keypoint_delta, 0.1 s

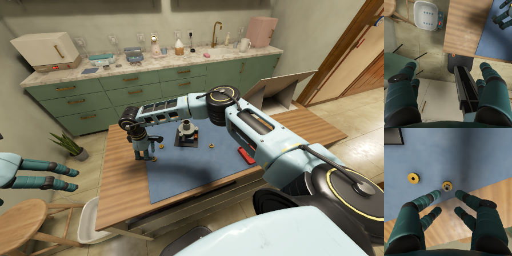R -206 518 323, 0 100 0, -5 0 -100, 25, tips 19 -21 131, 19 21 131, -19 21 131, -19 -21 131. L -329 290 82, 0 100 0, 88 0 47, 112, tips 19 66 131, 19 -66 131, -19 -66 131, -19 66 131. Base. Head -28 47. Camera 585, 0 73 69, 100 0 0

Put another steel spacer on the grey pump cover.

R501501501500500496499500505t500502500i500499500m500499499r500501500 L500500500 B500500500 E501500
